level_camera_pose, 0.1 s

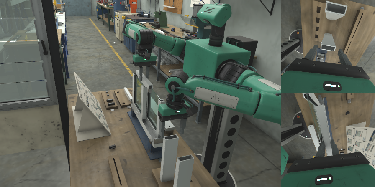R 26 418 1039, 0 100 1, -96 0 -29, 21. L 132 499 684, 0 100 0, -95 0 -30, 72. Base. Camera 1577, 1 44 90, 100 -2 0
R507604510500600501404500471021 L533625421500600500405500470072 B500500500

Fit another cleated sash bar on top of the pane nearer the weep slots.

R515605500500600500404500471012
